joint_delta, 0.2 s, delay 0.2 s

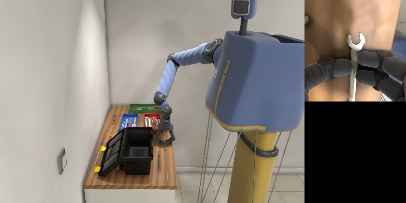R joints 41 69 -89 127 -59 -40 -36, 360 -370 3, 1 0 -100, -99 13 -1, 4, tips 0 -15 159, 15 12 160, -15 12 161. Torso joints 904. Base. Camera 718 1294 1061, -14 -91 -39, -99 15 1

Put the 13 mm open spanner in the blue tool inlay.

R505504503510487502511496t500504497i500497498m500496498 B500500500
